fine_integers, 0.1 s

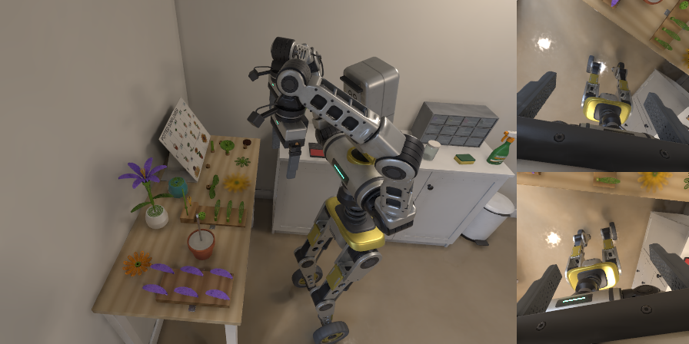R 311 -139 550, 0 0 -100, 0 -100 0, 110. L 384 127 586, 0 0 -100, 0 -100 0, 110. Base. Camera 601 646 1031, -21 -72 -66, -97 25 4
31113,-13908,55006,-31411,-4,-15,11000,38352,12671,58624,31397,32,31,11000,0,0,0

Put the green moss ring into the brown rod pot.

31124,-13917,55002,-31413,-7,1,11000,38347,12656,58561,31398,36,22,11000,5836,2,-5
